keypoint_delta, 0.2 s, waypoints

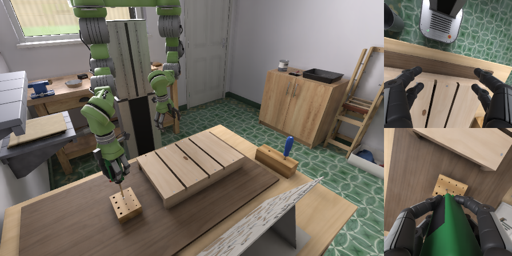R -283 516 533, 3 100 -4, 86 -4 -51, 18, tips 20 -16 144, 18 18 146, -18 16 145, -18 -17 145. L -131 530 935, 12 98 13, 66 -18 73, 101, tips 18 58 146, 18 -59 147, -18 -58 147, -18 58 147. Base. Camera 700, -1 52 86, 100 1 0

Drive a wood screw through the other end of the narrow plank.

R500503500512499494486501509t497535477i500447458m500449458r500551457 L500500500503499502497501496t500499500i500500500m500500500r500500500 B500500500
